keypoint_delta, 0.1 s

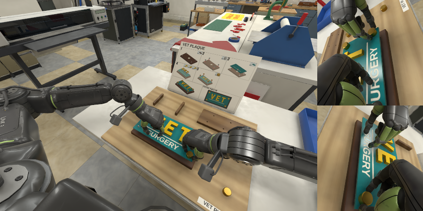R 115 458 217, 0 100 1, -60 -1 80, 12, tips 15 27 125, 15 66 126, 6 43 74, -10 40 66, -22 39 60. L -21 459 304, 1 100 1, -98 1 22, 19, tips 15 -23 124, 15 -71 125, 6 -43 74, -10 -40 66, -21 -39 59. Base. Camera 530, 0 70 72, 100 0 0

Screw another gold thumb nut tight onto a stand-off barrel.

R501501501493499510507500490t501503500i500495500m500500499r500500500l500500500 L498514500502500497493501499t500500501i501504500m500500500r500500500l500500500 B500500500
